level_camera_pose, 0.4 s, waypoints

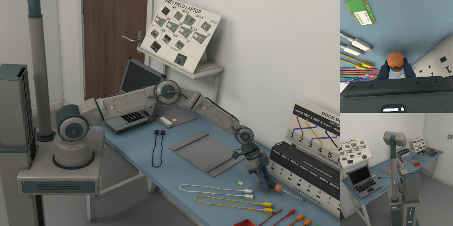R 477 980 1245, 52 79 -32, 54 -2 84, 31. Base. Camera 1013, 4 48 87, 100 -8 0
R619745561552579468554498584031 B500500500

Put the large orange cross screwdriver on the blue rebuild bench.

R619746561552579468554498584022
